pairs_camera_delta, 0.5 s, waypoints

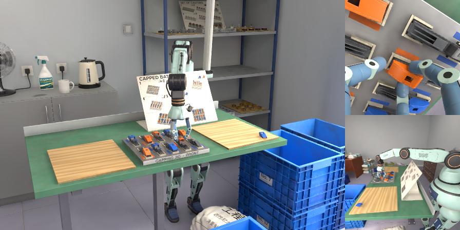R 31 101 1568, 4 97 24, 38 20 -90, 33, tips 0 -34 147, 17 9 147, -17 10 147. Base. Camera 603, -1 -96 -29

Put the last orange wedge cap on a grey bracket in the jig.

position x=+0 y=+4 z=+1 grip=-15 thumb thumb_x=+0 thumb_y=+3 thumb_z=+0 index index_x=+1 index_y=+2 index_z=-1 middle middle_x=-1 middle_y=+2 middle_z=-1 | base forward=+0 left=+0 turn_left=+0.0
